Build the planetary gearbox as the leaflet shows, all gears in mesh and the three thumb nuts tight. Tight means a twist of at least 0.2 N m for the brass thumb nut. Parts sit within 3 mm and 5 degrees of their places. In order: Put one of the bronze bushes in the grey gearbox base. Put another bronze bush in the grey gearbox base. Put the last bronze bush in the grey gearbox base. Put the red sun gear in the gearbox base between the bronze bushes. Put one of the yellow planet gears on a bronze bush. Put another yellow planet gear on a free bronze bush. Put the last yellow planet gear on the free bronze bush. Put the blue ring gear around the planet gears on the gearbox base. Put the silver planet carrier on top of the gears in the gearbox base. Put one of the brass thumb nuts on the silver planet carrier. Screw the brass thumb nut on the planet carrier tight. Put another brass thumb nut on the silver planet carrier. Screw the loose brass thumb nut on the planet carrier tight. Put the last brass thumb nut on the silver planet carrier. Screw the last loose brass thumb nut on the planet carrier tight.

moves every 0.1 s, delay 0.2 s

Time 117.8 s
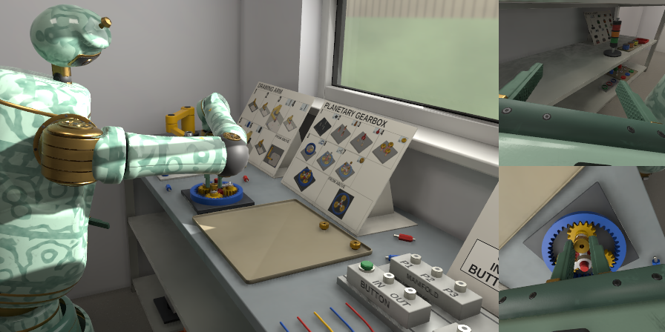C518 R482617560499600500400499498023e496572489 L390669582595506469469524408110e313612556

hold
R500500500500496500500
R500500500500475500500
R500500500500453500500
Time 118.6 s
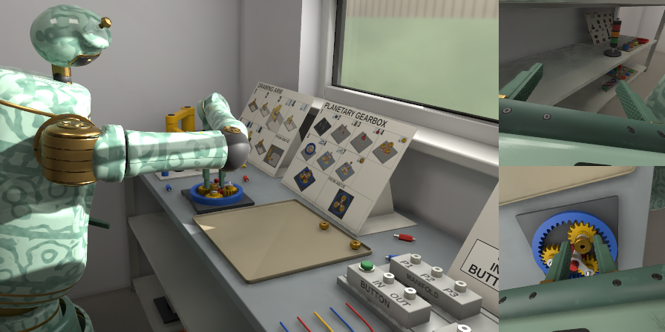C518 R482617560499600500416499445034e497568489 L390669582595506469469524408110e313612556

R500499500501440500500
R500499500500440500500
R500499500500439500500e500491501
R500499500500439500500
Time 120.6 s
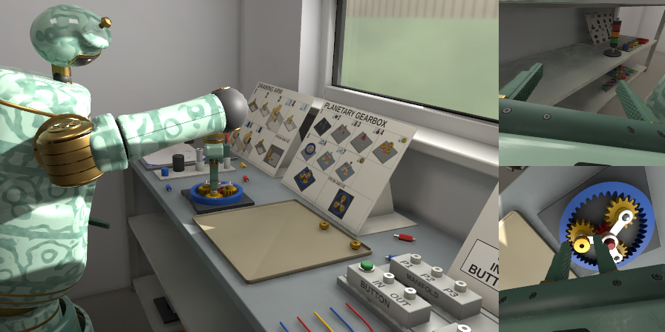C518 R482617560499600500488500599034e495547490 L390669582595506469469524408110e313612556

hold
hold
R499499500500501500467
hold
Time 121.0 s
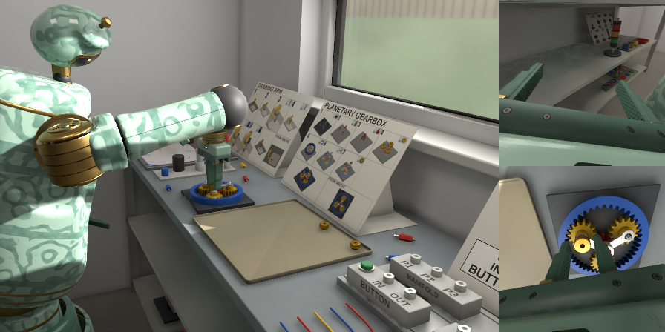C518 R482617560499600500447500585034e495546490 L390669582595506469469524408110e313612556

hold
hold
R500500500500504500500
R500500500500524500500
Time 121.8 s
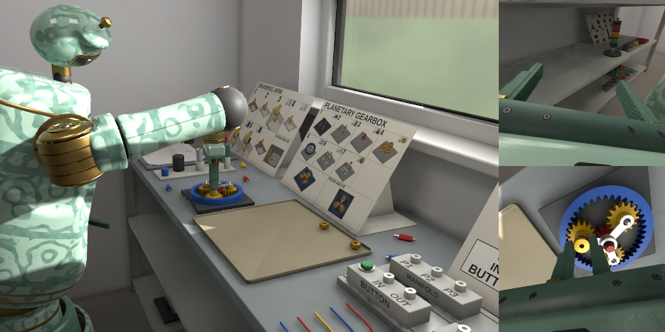C518 R482617560499600500489500599023e495547490 L390669582595506469469524408110e313612556

R500499500500560501500
R500499500500561500500e502510499
R500499500500561500500
R500499500500560500500
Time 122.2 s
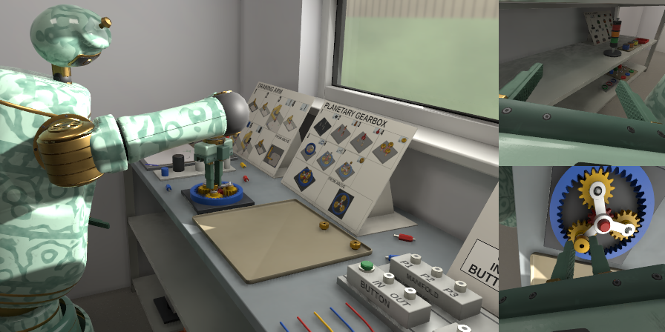C518 R482617560499600500568501573023e496549489 L390669582595506469469524408110e313612556

R500499500500560500500
R500499500500561500500
R500499500500561500500
R500499500500560500500
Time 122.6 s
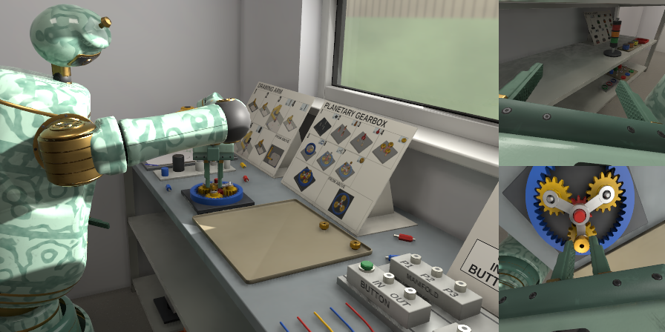C518 R482617560499600500600501505023e497553489 L390669582595506469469524408110e313612556

R500499500500560500500
R500499500500560500500
R500499500500561500500e501514500
R500499499500561500500
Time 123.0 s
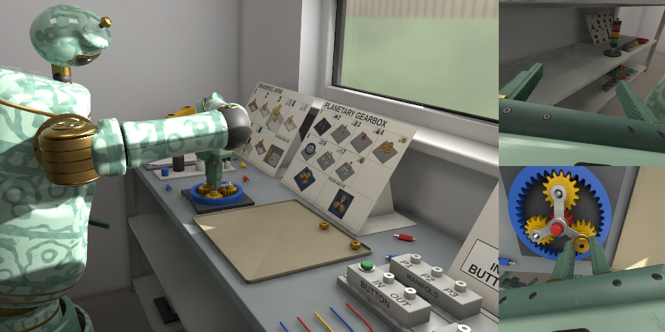C518 R482617560499600500560500420023e497557489 L390669582595506469469524408110e313612556

R500499499500561500500
R500499499500560500500
R500499499500560500500
R500499499500560501500
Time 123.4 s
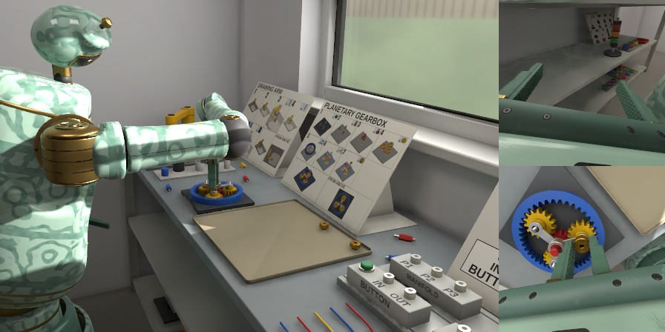C518 R482617560500600500487500401023e497562489 L390669582595506469469523408110e313612556

R500499499500560501500
R500499499500561500500
R500499499499557500500
R500499499499537500500
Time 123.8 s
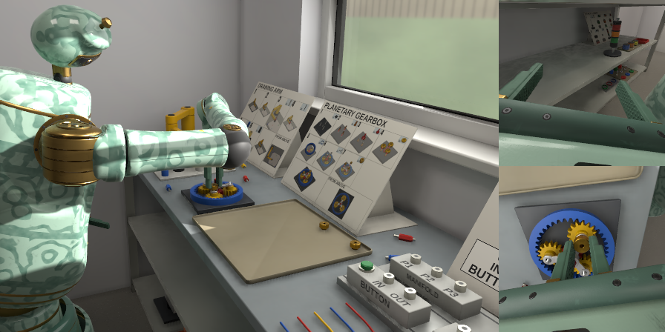C518 R482617560499600500411499455023e497567489 L390669582595506469469523408110e313612556

R500499499500514500500
hold
hold
R500499499500499500514
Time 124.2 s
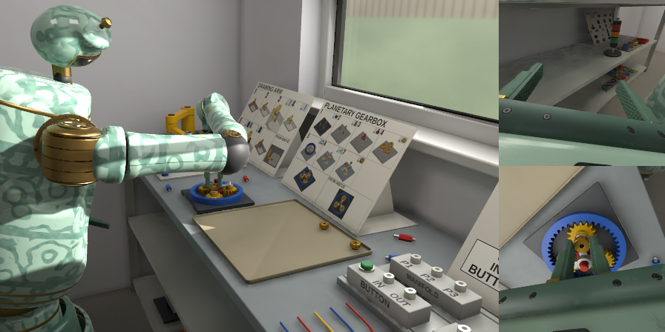C518 R482617560499600500400499498023e496571489 L390669582595506469469523408110e313612556

R500499499500499500511
hold
hold
R499500500500496500500
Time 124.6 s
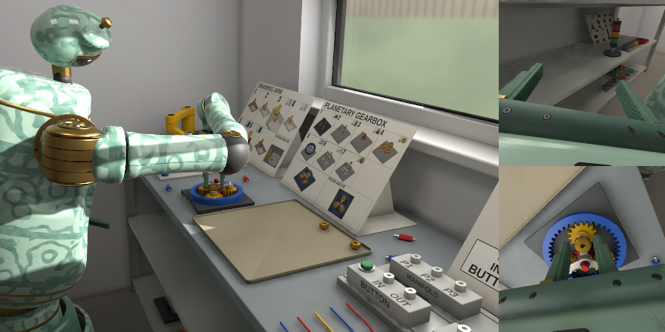C518 R482617560499600500400499497034e497571489 L390669582595506469469524408110e313612556

R500500500500476500500
R500500500500454500500e501492500
R500499500500442500500
R499499499500440500500
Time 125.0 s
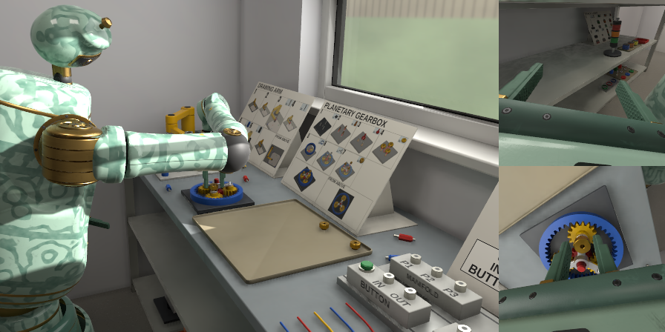C518 R482617560499600500403499475034e497570489 L390669582595506469469524408110e313612556

R500499499500440500500
R500499500500439500500
R500499500501439500500
R499499500501439500500
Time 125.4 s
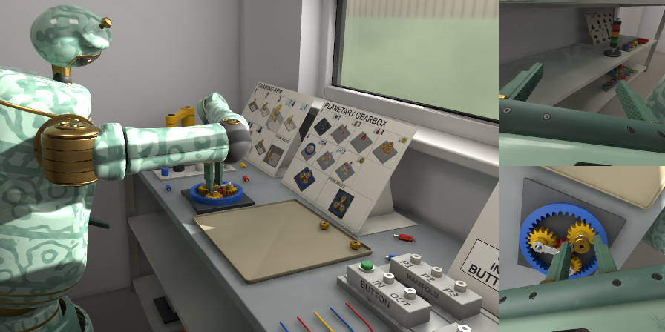C518 R482617560499600499457499410034e497564489 L390669582595506469469524408110e313612556

R500499500500440500500
R500499500500440500500
R500499500501440500500e500493500
R500500499501440500500
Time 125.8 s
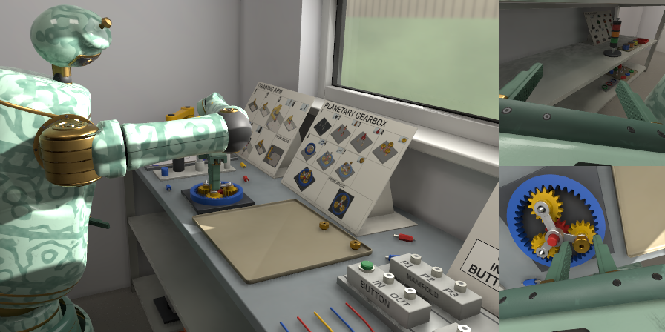C518 R482617560499600499542500409034e497559489 L390669582595506469469524408110e313612556

R499499500500440500500
R499499500500439500500
R500499500500440500500
R500500499501440500500
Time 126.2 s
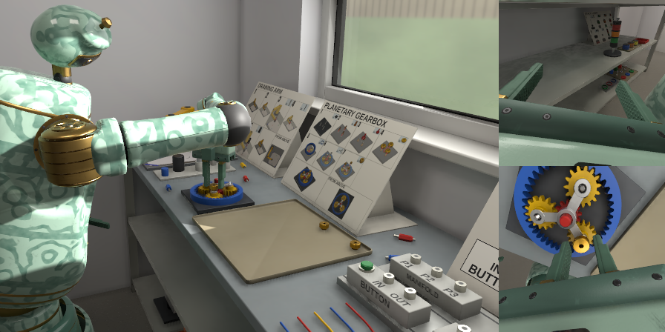C518 R482617560499600499596501473034e497555489 L390669582595506469469524408110e313612556

R500499500501440500500
R500499500500440500500
R499499500500439500500
R500499500500439500500
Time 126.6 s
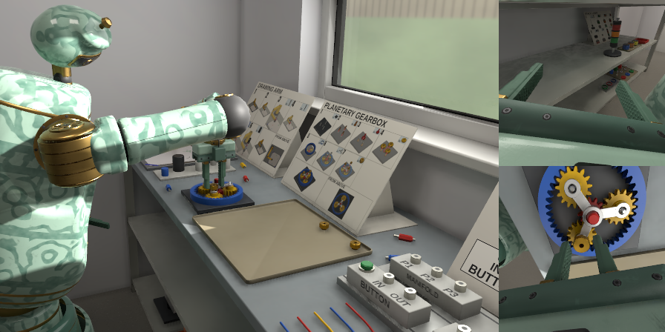C518 R482617560499600500583501556034e496551489 L390669582595506469469524408110e313612556

R500499499500439500500
R500499500500440500500
R499500500500440500500
R500500500500444500500
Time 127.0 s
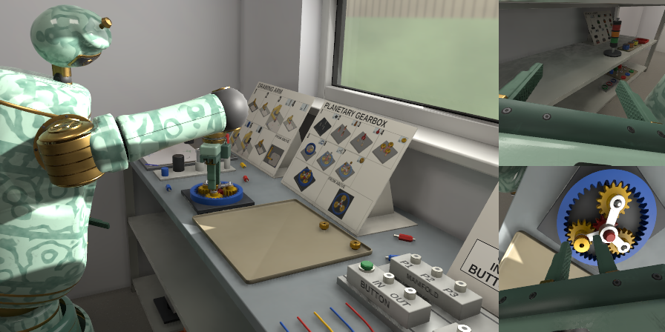C518 R482617560499600500509500600034e496548490 L390669582595506469469524408110e313612556

R500499500500464500500
hold
R499500499500498500500
hold
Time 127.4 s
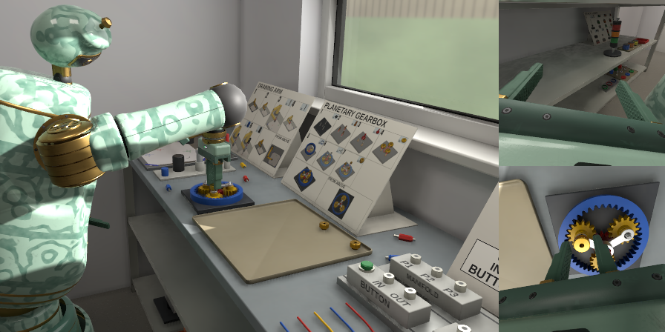C518 R482617560499600500447500585034e495546490 L390669582595506469469524408110e313612556

hold
R500499500500500500467
hold
hold
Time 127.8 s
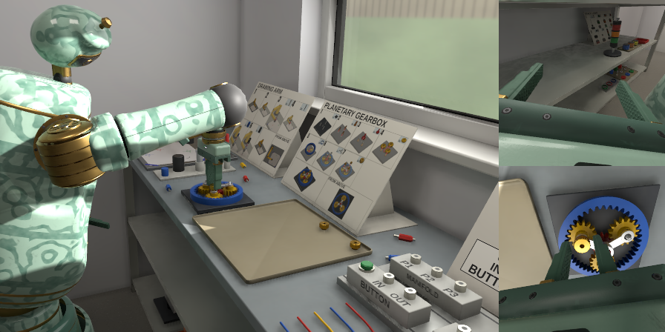C518 R482617560499600500447500585034e495546490 L390669582595506469469524408110e313612556

hold
R500499500500504500500e501504499
R500499500500524500500
R500499500500547500500
R500499500500558500500
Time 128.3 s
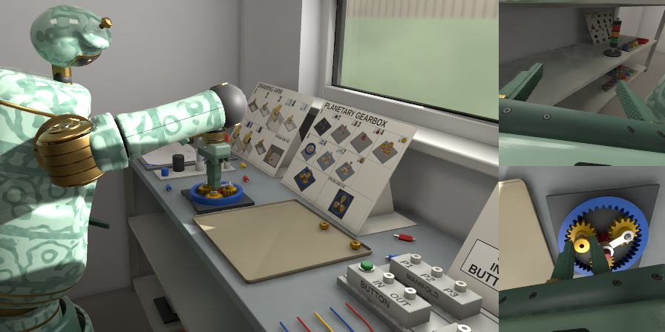C518 R482617560499600500449500586023e495546490 L390669582595506469469524408110e313612556

R500499500500560500500
R500499500500560500500
R500499500500560500500
R500499500500561500500
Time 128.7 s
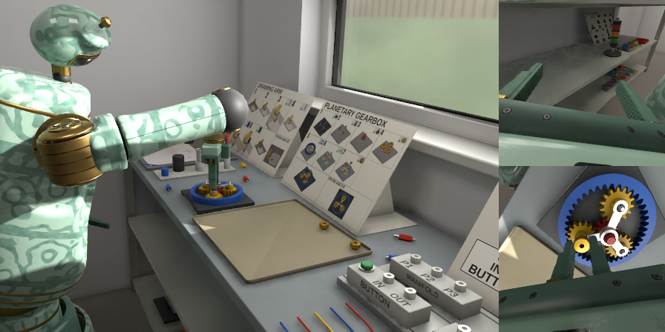C518 R482617560499600500510500599023e496548490 L390669582595506469469524408110e313612556

R500499499500561500500
R500499499500560500500
R500499500500561500500e502511499
R500499500500561500500
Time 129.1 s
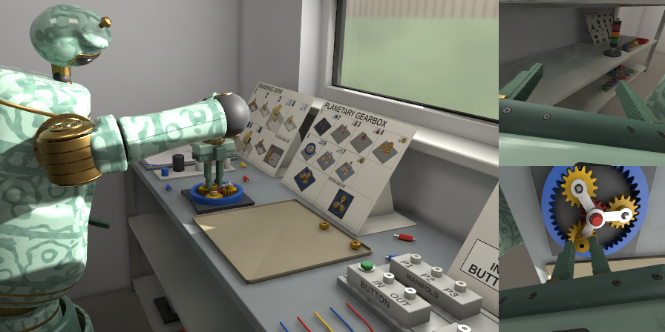C518 R482617560499600500588501547023e496551489 L390669582595506469469524408110e313612556

R500499500500561500500
R500499499500560500500
R500499499500560500500
R500499499500560500500
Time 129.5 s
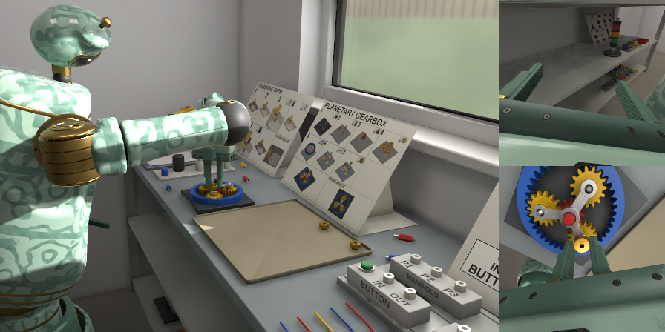C518 R482617560499600500592500462023e497555489 L390669582595506469469524408110e313612556

R500499499500561500500
R500499499500561500500
R500499499500561500500
R500499499500560500500e500515500
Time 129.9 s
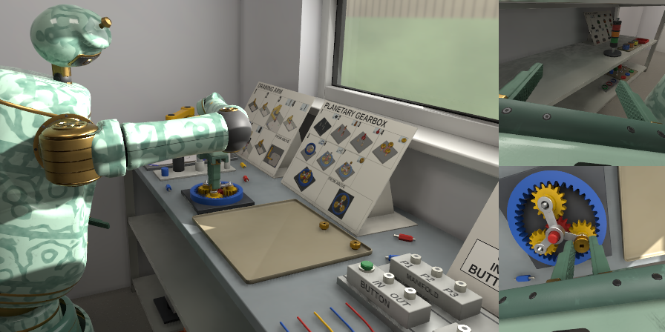C518 R482617560500600500541500409023e497559489 L390669582595506469469523408110e313612556

R500499499500560500500
R500499499500560501500
R500499499500561501500
R500499499500560500500
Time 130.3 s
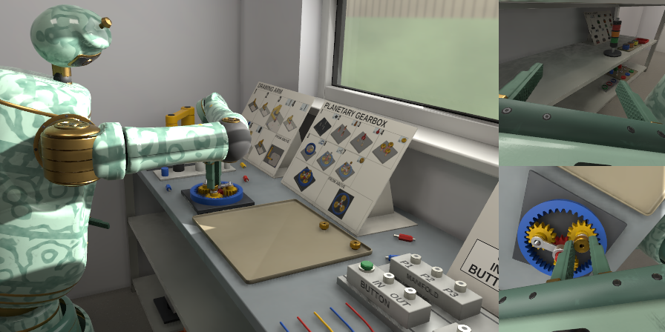C518 R482617560500600500456500410023e497564489 L390669582595506469469523408110e313612556

R500499499499556500500
R500499499500536500500
R500499499500515500500
hold
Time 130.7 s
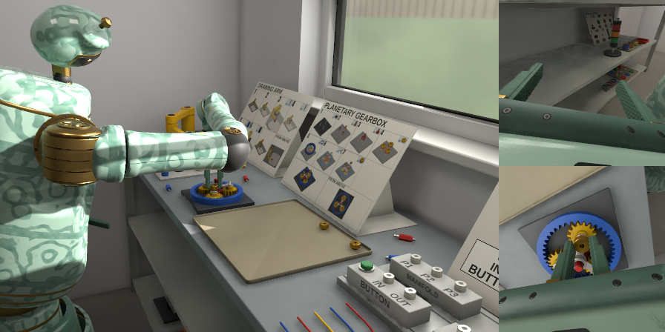C518 R482617560499600500401499484023e497570489 L390669582595506469469523408110e313612556

hold
R500499499500499500515
R500499499500499500511
hold
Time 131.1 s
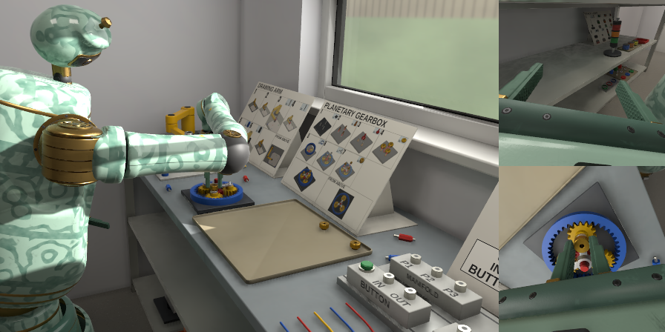C518 R482617560499600500400499498023e497571489 L390669582595506469469523408110e313612556

R499500500
R499500500500495500500
R500500500500475500500
R500499500500454500500
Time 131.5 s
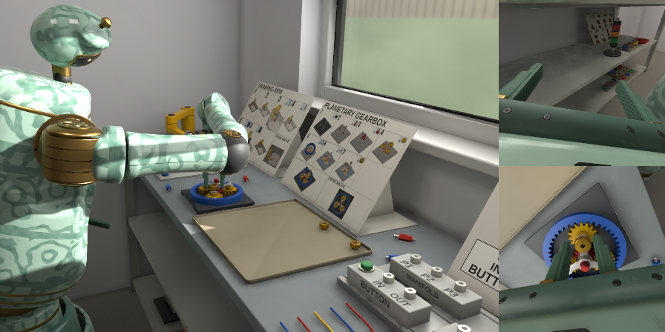C518 R482617560499600500400499498034e497570489 L390669582595506469469524408110e313612556

R500499500500443500500
R499499500500440500500
R500499500500439500500
R500499500500440500500e500490500
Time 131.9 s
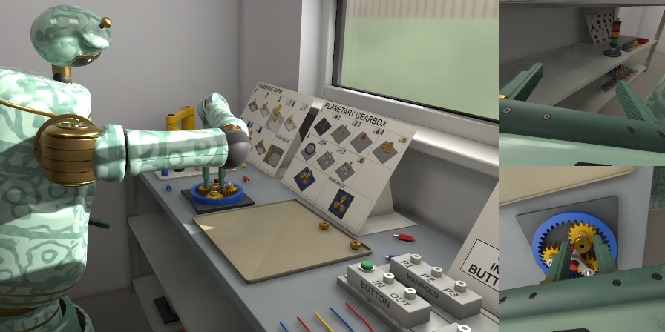C518 R482617560499600500416499445034e497566489 L390669582595506469469524408110e313612556

R499499499500440500500
R499500499500440500500
R500499500501439500500
R500499500501439500500
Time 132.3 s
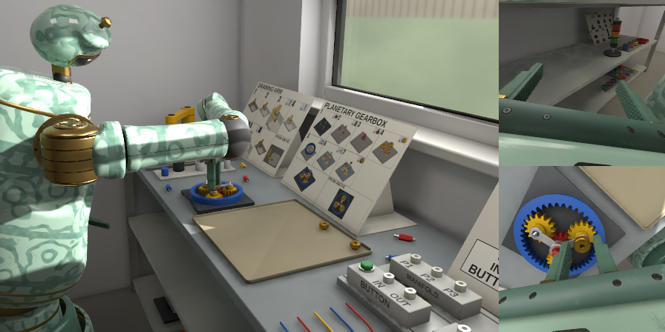C518 R482617560499600499488499401034e497561489 L390669582595506469469524408110e313612556

R500499500500439500500
R500499500500440500500
R499499500500440500500
R499500499500440500500
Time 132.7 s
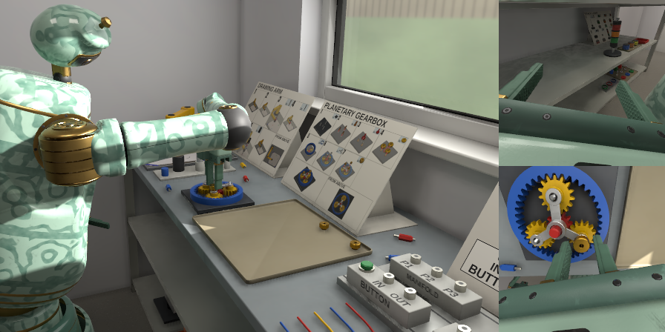C518 R482617560499600500569500427034e497556489 L390669582595506469469524408110e313612556

R500499500500440500500
R500499500500439501500
R500499500500440501500e500496499
R500499500501439500500
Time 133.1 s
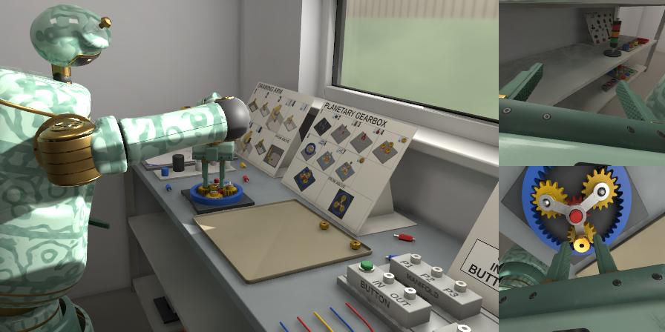C518 R482617560500600499600500495034e496552489 L390669582595506469469524408110e313612556

R500499499501440500500
R500499499500440500500
R499500500500440500500
R499500500500439500500
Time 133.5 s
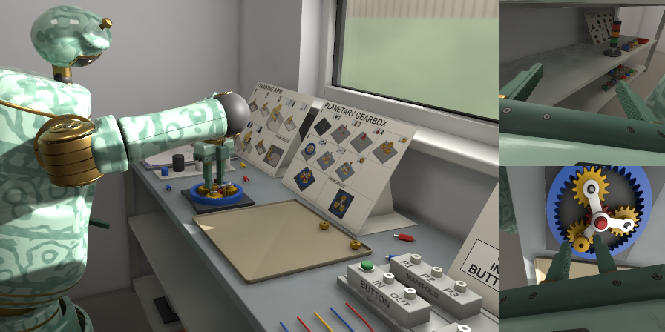C518 R482617560499600500560500580034e496549489 L390669582595506469469524408110e313612556

R500499500500439500500
R500499500500444500500
R500499500500464500500
R499499499500486500500
